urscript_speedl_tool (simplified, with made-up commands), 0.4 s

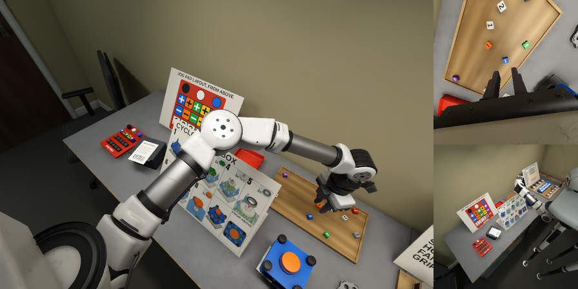R 363 615 291, 0 100 -1, 13 -1 -99, 25. Base. Camera 727, 2 74 67, 100 -2 0

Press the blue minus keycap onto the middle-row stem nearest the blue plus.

speedl(in_tool([0.000, -0.001, 0.069, 0.00, 0.00, 0.03]), a=5)
rq_move(196)
set_base([0.000, 0.000, 0.000])
